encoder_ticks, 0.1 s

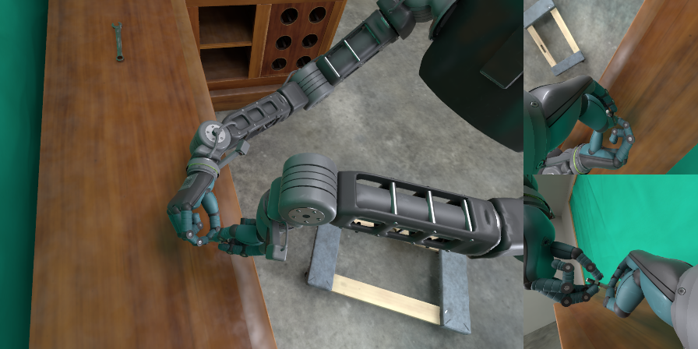R joints 38 13 -14 68 -86 39 154, 736 -96 1056, 26 87 -42, 82 3 58, 0, tips 18 35 106, 20 50 107, 6 45 63, -10 43 56. L joints 90 0 -85 46 -94 75 1, 710 -83 1081, 58 -60 -56, 38 -41 83, 6, tips 15 -37 123, 23 -58 124, 6 -59 124, -10 -41 57. Torso joints 376. Base. Camera 827 66 1629, -40 -33 -85, -78 62 13
2480,2192,1892,2816,1072,2495,3798,0,18,35,106,20,50,107,6,45,63,-10,43,56,3076,2043,1081,2576,982,2900,2055,6,15,-37,123,23,-58,124,6,-59,124,-10,-41,57,376,0,0,2048

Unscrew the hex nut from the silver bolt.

2481,2194,1890,2816,1075,2494,3799,0,22,54,96,24,31,88,6,44,63,-10,43,56,3058,2032,1129,2462,1165,2903,2160,0,15,-44,121,22,-54,123,6,-55,123,-10,-42,56,376,0,0,2048
